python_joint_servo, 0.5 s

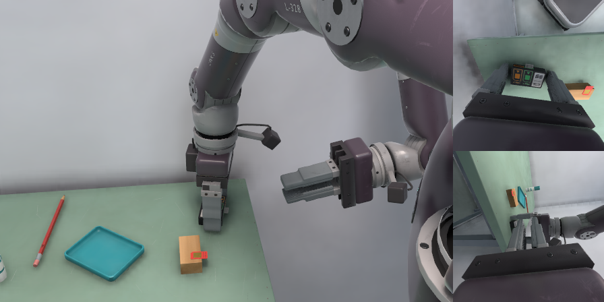R joints 25 58 73 72 -67 -89 68, 363 -106 96, 71 68 -18, 12 13 98, 16. L joints -33 83 5 54 -1 38 61, 490 -85 16, 0 1 -100, -46 89 1, 80. Torso joints 842. Camera 87 482 572, 47 -70 -54, -83 -56 0
right.servo_j([0.443, 1.015, 1.275, 1.252, -1.171, -1.545, 1.183])
right.gripper.move(0.016)
left.servo_j([-0.572, 1.453, 0.088, 0.946, -0.019, 0.660, 1.068])
left.gripper.move(0.080)
torso.move(0.842)

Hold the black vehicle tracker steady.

left.servo_j([-0.572, 1.452, 0.089, 0.947, -0.020, 0.660, 1.068])
left.gripper.move(0.059)
